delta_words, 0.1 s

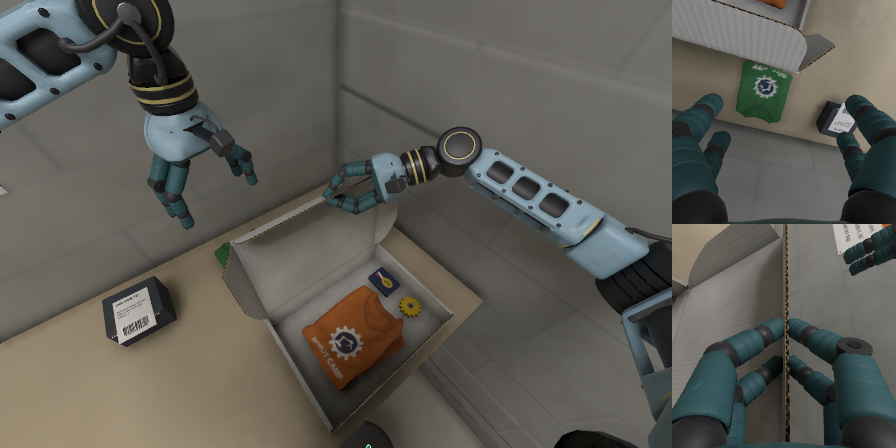R -5 332 362, -93 37 -5, -35 -82 45, 0, tips 19 -4 130, 19 8 130, -19 7 130, -19 -6 130. L -185 267 297, 0 100 0, -60 0 -80, 99, tips 19 57 131, 19 -57 131, -19 -57 131, -19 57 131. Base. Head -3 49. Camera 677, 0 75 66, 100 0 0

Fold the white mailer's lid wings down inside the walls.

R left 9 away 12 tipaway 0t500522486i500464474m500469478r500531477 L right 0i500500500 B500500500
